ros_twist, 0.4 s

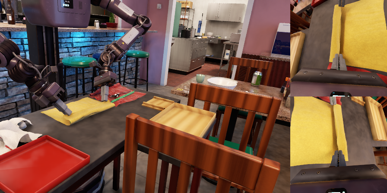R 377 -254 37, 40 50 -77, 89 0 46, 2. L 372 -39 32, 42 -50 -76, -88 -1 -47, 2. Base. Camera 987 -743 379, -47 82 -33, 85 52 8

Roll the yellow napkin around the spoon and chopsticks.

right_twist: {linear: {x: -0.001, y: 0.000, z: -0.002}, angular: {x: 0.00, y: 0.03, z: 0.00}}
right_gripper: {position: 0.003}
left_twist: {linear: {x: -0.002, y: 0.000, z: -0.001}, angular: {x: 0.00, y: 0.03, z: 0.00}}
left_gripper: {position: 0.003}
cmd_vel: {linear: {x: 0.000, y: 0.000}, angular: {z: 0.000}}
